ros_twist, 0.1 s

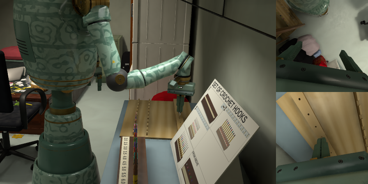R 344 -447 76, 0 1 -100, -55 83 0, 1. L 300 211 19, 0 0 -100, 0 100 0, 110. Base. Camera -597 -1326 566, 59 74 -31, 78 -62 2

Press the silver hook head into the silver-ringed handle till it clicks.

right_twist: {linear: {x: -0.235, y: -0.056, z: 0.088}, angular: {x: 0.00, y: 0.00, z: 0.00}}
right_gripper: {position: 0.000}
left_twist: {linear: {x: 0.000, y: 0.000, z: 0.000}, angular: {x: 0.00, y: 0.00, z: 0.00}}
left_gripper: {position: 0.110}
cmd_vel: {linear: {x: 0.000, y: 0.000}, angular: {z: 0.00}}
